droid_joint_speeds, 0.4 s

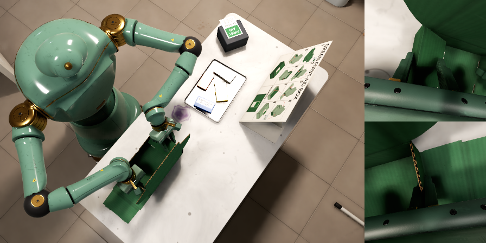R joints 113 40 -113 113 -138 78 -121, 565 -175 758, 36 -1 -93, -1 -100 1, 2. L joints 109 28 -101 116 79 -82 125, 556 40 808, 49 -19 -85, 3 -97 24, 45. Torso joints 163. Base. Camera 794 -154 2093, -19 23 -95, 79 62 -1

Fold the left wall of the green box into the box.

[0.00, -0.01, 0.00, -0.02, 0.01, 0.00, -0.01, 1.00, 0.01, -0.29, -0.25, -0.21, 0.01, -0.39, 0.14, 0.85, -0.001, 0.000, 0.000, 0.000]
